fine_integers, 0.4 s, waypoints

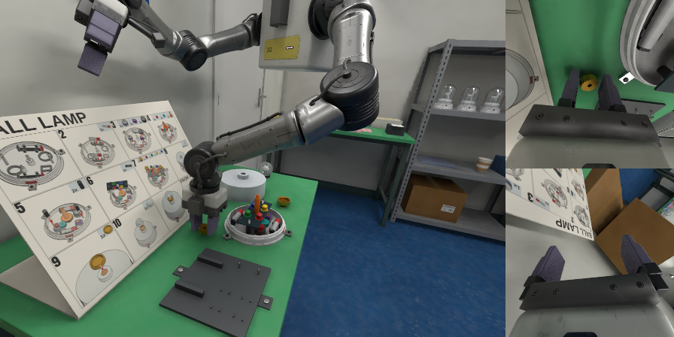R 661 185 403, 35 55 -76, -24 83 50, 94. L 482 297 27, 0 0 -100, -63 77 0, 34. Base. Camera 655 778 380, -49 -79 -36, -86 51 7
66141,18525,40254,-1853,26095,7799,9400,48229,29676,2675,-10563,29552,-28,3416,0,0,0

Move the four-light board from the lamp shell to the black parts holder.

66139,18528,40256,-1852,26095,7800,9400,48203,29695,2671,-10596,29546,-23,4109,-4,-1,2
